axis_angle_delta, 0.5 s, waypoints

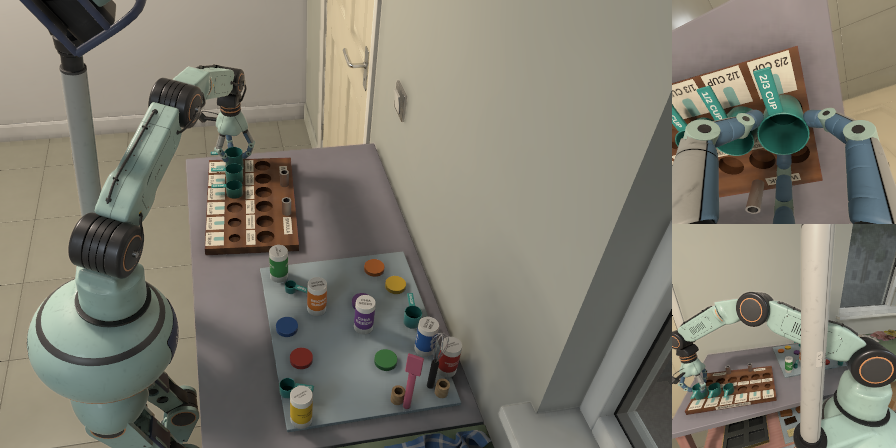R 290 600 76, 0 0 -100, 77 64 0, 49, tips 0 -33 146, 28 16 146, -28 16 146. Base. Camera 223 -1117 1344, 17 72 -67, 98 -19 4

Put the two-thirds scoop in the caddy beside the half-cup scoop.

position: 0.0 0.0 -0.6; rotation: 0.85 -0.52 0.10 0.1; gripper: 5.7; thumb: 0.0 -0.5 0.0; index: 0.3 0.1 0.0; middle: -0.3 0.2 0.0
base: 0.0 0.0 0.0
